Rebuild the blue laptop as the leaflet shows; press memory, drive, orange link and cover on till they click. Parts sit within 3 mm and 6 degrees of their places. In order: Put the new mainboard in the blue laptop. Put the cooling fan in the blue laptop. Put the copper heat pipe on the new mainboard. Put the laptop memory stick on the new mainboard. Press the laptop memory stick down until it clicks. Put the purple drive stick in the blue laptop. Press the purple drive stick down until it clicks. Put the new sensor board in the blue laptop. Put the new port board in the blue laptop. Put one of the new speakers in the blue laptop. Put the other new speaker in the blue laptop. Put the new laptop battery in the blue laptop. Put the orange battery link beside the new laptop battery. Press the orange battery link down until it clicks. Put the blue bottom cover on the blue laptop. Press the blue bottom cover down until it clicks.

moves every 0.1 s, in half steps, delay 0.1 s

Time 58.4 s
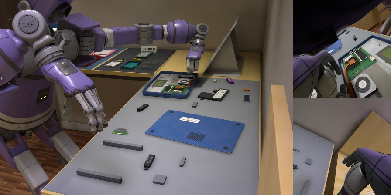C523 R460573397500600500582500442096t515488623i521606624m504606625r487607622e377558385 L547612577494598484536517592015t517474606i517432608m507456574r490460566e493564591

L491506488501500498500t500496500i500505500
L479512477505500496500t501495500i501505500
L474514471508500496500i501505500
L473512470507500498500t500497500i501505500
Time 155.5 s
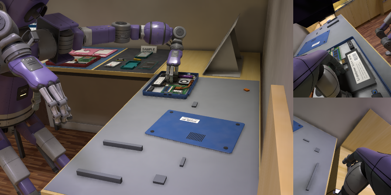C523 R437573408500600500582500443096t515488623i521606624m504606625r487607622e355558395 L524621591493600501522501598046t515486624i524426626m506424625r490457555e465564605

L500502500
L498502499
hold
hold
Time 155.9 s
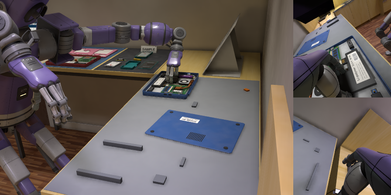C523 R437573408500600500582500443096t515488623i521606624m504606625r487607622e355558395 L524621591493600501522501598046t515486624i524426626m506424625r490457555e465564605

L500502500t502471493i498516496m500511497
Lt500490499i499505499m500504499
Lt500501500i500499500m500499500
Lt500501500i500499500m500499500
Lt500501500i500498500m500498500
Lt500502500i500498500m500498500
Lt500504500i500493500m500494501r500501502
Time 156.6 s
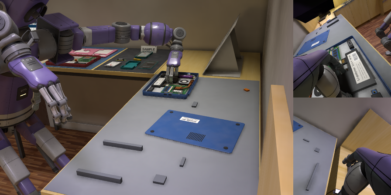C523 R437573408500600500582500443096t515488623i521606624m504606625r487607622e355558395 L524622591493600501522501598051t515489624i524423626m507421624r490457555e465564605

Lt500503500i500494500m500493501r500501505
Lt500501500i500496500m500493501r500501505
Lt500499500m500492501r500501505
Lt500498500r500501505
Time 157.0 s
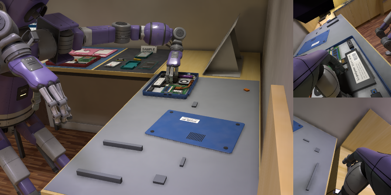C523 R437573408500600500582500443096t515488623i521606624m504606625r487607622e355558395 L524621591493600501522501598058t515491624i524418626m506418625r490458561e465564605

L500498500t500498500m500493501r500501505
L500496500t500498500r500501504
L500494500m500497501
L500490500m500504500
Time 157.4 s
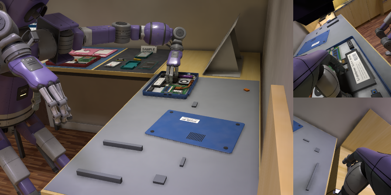C523 R437573408500600500582500443096t515488623i521606624m504606625r487607622e355558395 L524621591493600501522501598059t515489624i524418626m506411626r490460566e465564605

L500480500m500507500
L500470500
L500464500
L500462500
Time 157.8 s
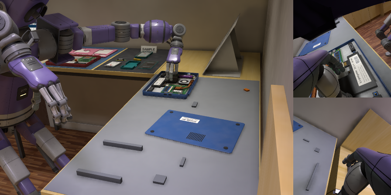C523 R437573408500600500582500443096t515488623i521606624m504606625r487607622e355558395 L524615591493600501522501598056t515488624i524418626m506417626r490460566e465562606

L500476500
hold
hold
hold
Lt500501500i499499500m500501499
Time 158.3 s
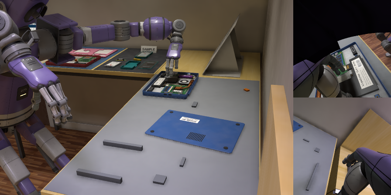C523 R437573408500600500582500443096t515488623i521606624m504606625r487607622e355558395 L524612591493600501522501598056t515488624i524418626m506418626r490460566e465562606

Lt500506501i498493501m499511496
Lt500514501i495485500m499530479
Lt500520499i493480498m499536460
Lt500518498i493484497m500525456
Li498491498m500509474
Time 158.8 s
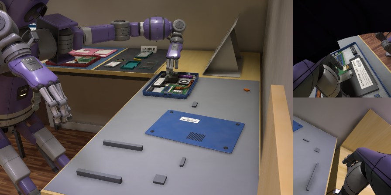C523 R437573408500600500582500443096t515488623i521606624m504606625r487607622e355558395 L524612591493600501522501598064t515505625i518400625m505452595r490460566e465562606

Li498497499m501501489
Lm501500495
Li499500500
B503502504
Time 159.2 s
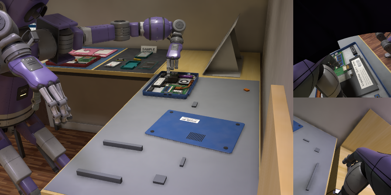C523 R437573408500600500582500443096t515488623i521606624m504606625r487607622e355558395 L524612591493600501522501598072t515512623i515394624m506456575r490460566e465562606

B513507514
B526515528
B538522541
B545527550
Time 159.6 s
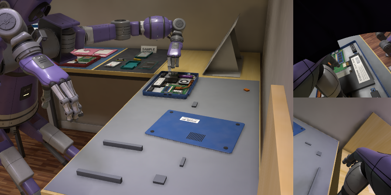C523 R452572412500600500585500448096t515488623i521606624m504606625r487607622e375558394 L528612599493600501516501599072t515512623i515394624m506456574r490460566e470562612

B549530555
B547529552
B541525545
B531518534
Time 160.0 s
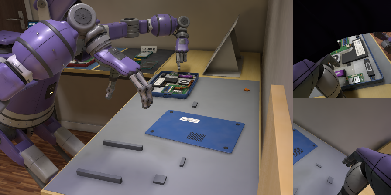C523 R493573427500600500592500462096t515488623i521606624m504606625r487607622e419558397 L539612624493600499501501600072t515512623i515394624m506456574r490460566e478562627

B518510520
L494496498
hold
hold
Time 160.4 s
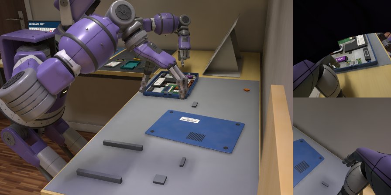C523 R506573433500600500594500467096t515488623i521606624m504606625r487607622e429558399 L541612632493600499495501600072t515512623i515394624m506456574r490460566e480562631

hold
hold
hold
hold
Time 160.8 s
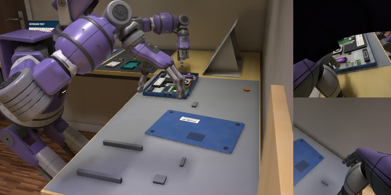C523 R505573433500600500594500467096t515488623i521606624m504606625r487607622e429558399 L541612632493600499496501600072t515512623i515394624m506456574r490460566e480562631

L522494474500482500500t500491501i500504501
L548490446501460498500t500485502i500510502
L565486426501446498500t500485499i500511501
L570486418500440497500t500488494i500513497
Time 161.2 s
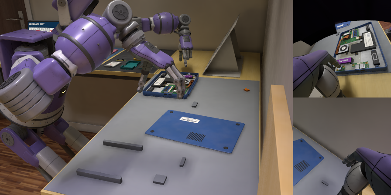C523 R505573433500600500594500467096t515488623i521606624m504606625r487607622e429558399 L547611624493600498477500597058t515502624i515401625m506456574r490460566e478561632

L575488411501436496500t500488487i500512492
L575490411501436496500t501489485i500513485
L575494411501436496500t501490488i501511486
L576498410502436497500t501488493i501510490
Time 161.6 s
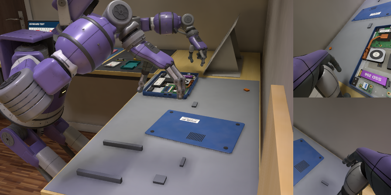C523 R505573433500600500594500467096t515488623i521606624m504606625r487607622e429558399 L563608606496600497436500577033t516486611i515419614m506456574r490460566e480561631

L576500410502436497500i501510496
L578502408502436497500t501495499i501506499e552506459
L578506408502436497500i501505500e565500446
L579510406502434497500t500501500i500503500e571506431
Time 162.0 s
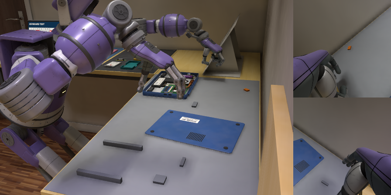C523 R505572433500600500594500467096t515488623i521606624m504606625r487607622e429558399 L579609587498600497408499540018t517476606i517430608m506456574r490460566e491563622

L579514409502434497500t500501500i500503500e576508414
L579516409504434498500t500497500
L579518409504434498500t500499500
L573524415504438498500t500493498i501507497m500500498r500500498
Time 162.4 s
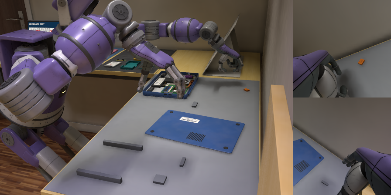C523 R505573433500600500594500467096t515488623i521606624m504606625r487607622e429558399 L596612568499600498400499493016t517476606i517433608m506456574r490460566e508564600

L557536433504452498500t500499500i500501500m500500501r499500500
L535544456504470498500t501494498i501505498m500500499r500500499
L516532482504484498500t500501501i499496502m500500501r500500501
L505512496t500501501
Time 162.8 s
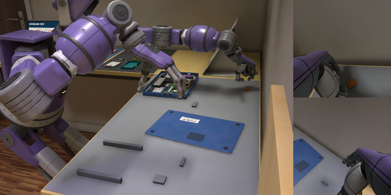C523 R505573433500600500594500467096t515488623i521606624m504606625r487607622e429558399 L606619556499600499407499464009t517471605i518437606m507456573r490460565e515567578

hold
L500500500500500500500i500499500
hold
L500502500
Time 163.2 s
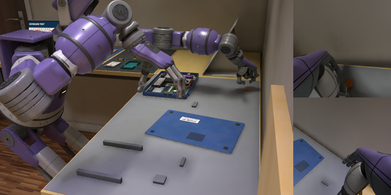C523 R505573433500600500594500467096t515488623i521606624m504606625r487607622e429558399 L607620556500600500407500462013t517473606i517433608m507456574r490460566e515567578

L500516500
L503532500500502500500
L503536500
L500530500
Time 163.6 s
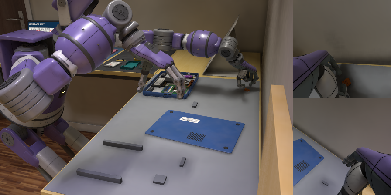C523 R505573433500600500594500467096t515488623i521606624m504606625r487607622e429558399 L607625556500600500407500463013t517473606i517433608m507456574r490460566e515570577

L499518502
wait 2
Lt500497500i500503500
Lt501495500i501505500
L500500500
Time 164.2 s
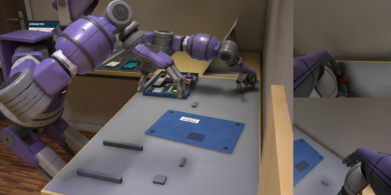C523 R505573433500600500594500467096t515488623i521606624m504606625r487607622e429558399 L607627556500600500407500463011t517472607i517435608m507456574r490460566e515571577

Li500505500
Li500505500
Lt499499500i500505500
Lt500498500i501505500
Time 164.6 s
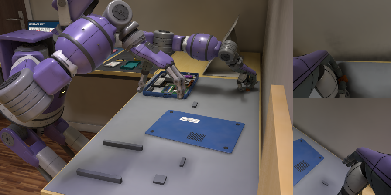C523 R505573433500600500594500467096t515488623i521606624m504606625r487607622e429558399 L607627556500600500407500463005t518468607i518440608m507456574r490460566e515571576

Lt500499499i500502499
Lt501497498i501503498m500500498r500500498
L500496500m500500497r500500497
L500488500t500495498i501506498m500500497
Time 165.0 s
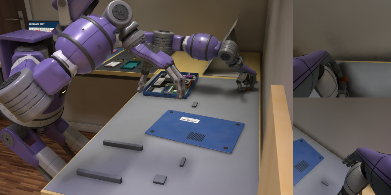C523 R505573433500600500594500467096t515488623i521606624m504606625r487607622e429558399 L607627556500600500407500463004t518468607i518441608m507456573r490460565e515571577

L500478500t500495497i501507497m500500497r500500497
L500470500t500494497m500500497r500500497
L500462500t500493497i501508496m500500497
L500460500m500500497r500499498
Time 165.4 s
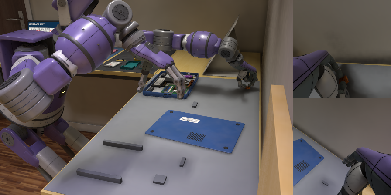C523 R505573433500600500594500467096t515488623i521606624m504606625r487607622e429558399 L607622556500600500407500463004t518468607i518441609m507456569r490460561e515568578

L500472500t501492496i502509495m500500497r500499498
hold
Lt501490495i502510495m500499498r500499498
hold
